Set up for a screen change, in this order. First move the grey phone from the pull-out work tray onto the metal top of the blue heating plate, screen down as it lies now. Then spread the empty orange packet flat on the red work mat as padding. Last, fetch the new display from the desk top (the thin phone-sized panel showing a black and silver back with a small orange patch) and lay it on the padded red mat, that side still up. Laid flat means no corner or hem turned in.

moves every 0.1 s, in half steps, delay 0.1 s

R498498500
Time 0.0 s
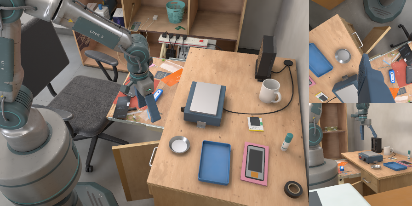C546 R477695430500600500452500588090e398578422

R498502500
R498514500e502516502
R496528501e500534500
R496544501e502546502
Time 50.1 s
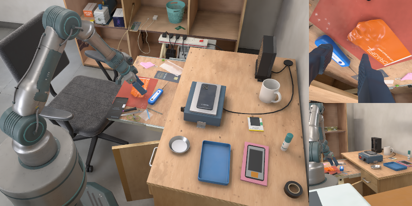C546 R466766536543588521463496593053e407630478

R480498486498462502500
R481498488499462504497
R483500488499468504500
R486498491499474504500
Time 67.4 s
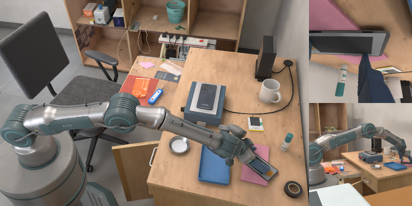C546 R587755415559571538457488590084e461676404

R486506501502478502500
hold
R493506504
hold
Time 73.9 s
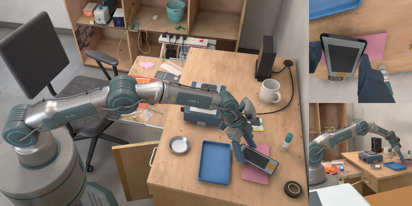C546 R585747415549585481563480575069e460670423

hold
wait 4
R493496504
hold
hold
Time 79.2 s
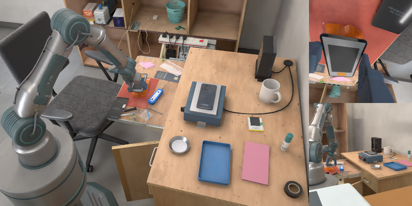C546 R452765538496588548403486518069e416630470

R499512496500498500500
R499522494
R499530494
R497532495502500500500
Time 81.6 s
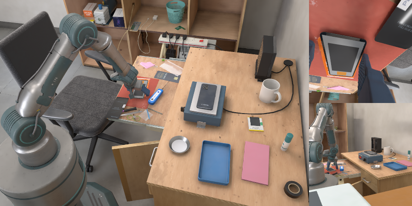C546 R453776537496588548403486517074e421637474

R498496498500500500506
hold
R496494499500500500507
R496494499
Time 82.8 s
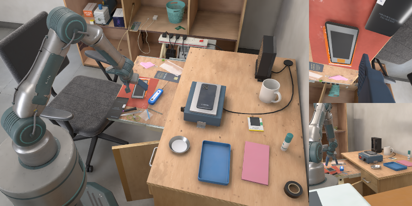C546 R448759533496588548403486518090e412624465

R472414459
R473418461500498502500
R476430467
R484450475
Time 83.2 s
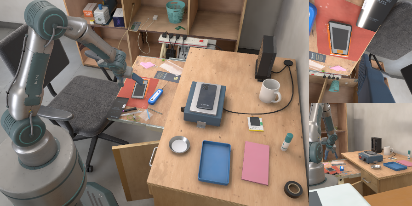C546 R443742525496587549403486517090e401612453

R491470486
hold
hold
R500498498
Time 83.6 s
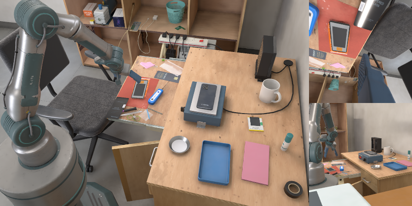C546 R442739523495587548403485517090e399610451

hold
hold
hold
R498498498
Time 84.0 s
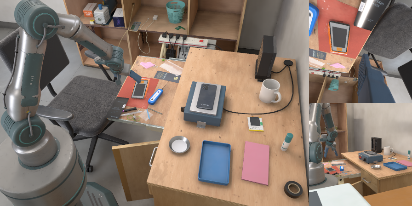C546 R442739523495587548403485517090e399610451

hold
hold
hold
hold
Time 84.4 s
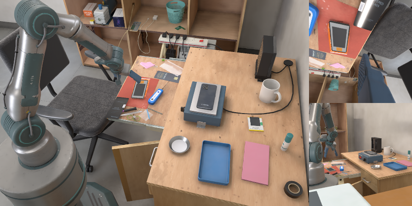C546 R442739523495587548403485517090e399610451

done
